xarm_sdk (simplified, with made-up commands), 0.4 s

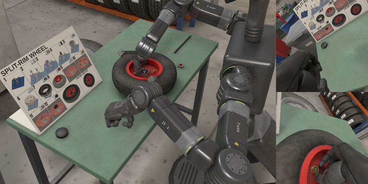R 482 4 82, 1 1 -100, 58 -82 0, 9, tips 15 28 125, 16 61 125, 6 44 74, -10 40 66, -21 39 60. L 372 422 169, 1 0 -100, -100 0 -1, 9, tips 18 -30 106, 18 -65 108, 6 -43 74, -10 -40 66, -22 -39 59. Base. Camera 42 1039 940, 29 -69 -66, -92 -39 0
right.set_servo_cartesian([482.4, 4.5, 81.8, -179.9, -0.8, 35.1])
right.set_gripper_position(78)
right.move_thumb(14.7, 28.3, 124.8)
right.move_index(15.5, 60.6, 124.9)
right.move_middle(6.3, 43.7, 74.2)
right.move_ring(-9.8, 40.1, 66.1)
right.move_little(-21.3, 39.3, 59.9)
left.set_servo_cartesian([371.5, 421.5, 168.8, -179.7, 0.0, -90.0])
left.set_gripper_position(84)
left.move_thumb(17.6, -29.5, 106.2)
left.move_index(17.9, -64.6, 107.7)
left.move_middle(6.4, -43.3, 74.0)
left.move_ring(-9.8, -40.4, 66.2)
left.move_little(-21.5, -38.8, 59.4)
base.move(0.0, 0.0, 0.0)

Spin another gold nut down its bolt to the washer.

right.set_servo_cartesian([499.8, 13.7, 81.9, -179.9, -0.6, 35.0])
right.set_gripper_position(0)
right.move_thumb(16.0, 32.3, 124.1)
right.move_index(15.4, 62.3, 125.2)
right.move_middle(6.8, 43.8, 74.0)
right.move_ring(-9.9, 40.2, 66.0)
right.move_little(-21.1, 38.8, 59.5)
left.set_servo_cartesian([371.9, 421.3, 169.1, -179.7, 0.0, -90.0])
left.set_gripper_position(85)
left.move_thumb(17.5, -29.9, 106.3)
left.move_index(17.9, -63.7, 107.7)
left.move_middle(6.4, -43.3, 74.2)
left.move_ring(-9.9, -40.3, 65.6)
left.move_little(-21.5, -39.0, 58.7)
base.move(0.0, 0.2, 0.0)
